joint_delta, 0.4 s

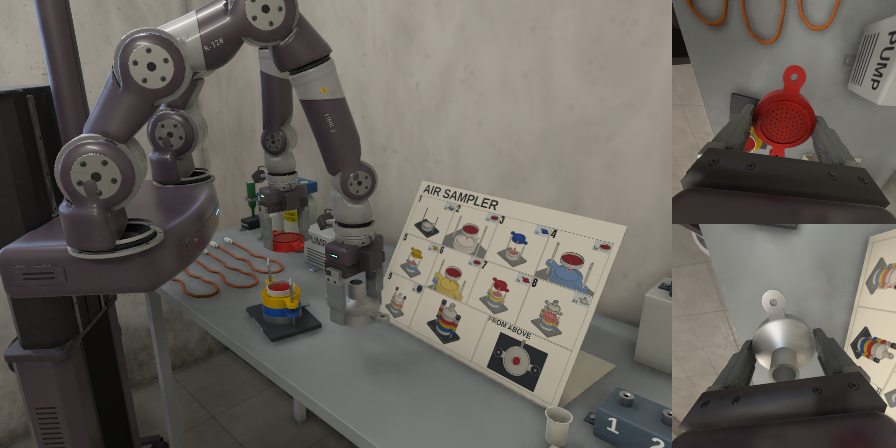R joints -12 33 21 107 -1 19 59, 412 -116 118, 0 0 -100, 72 69 0, 80. L joints -2 18 24 139 -16 -1 -41, 272 182 138, 0 0 -100, 85 53 0, 80. Torso joints 813. Base. Camera 374 -893 523, 1 95 -31, 100 -2 -3

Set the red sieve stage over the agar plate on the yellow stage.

R501488510497502505498492 L437533372575620521434492 T497 B500500500
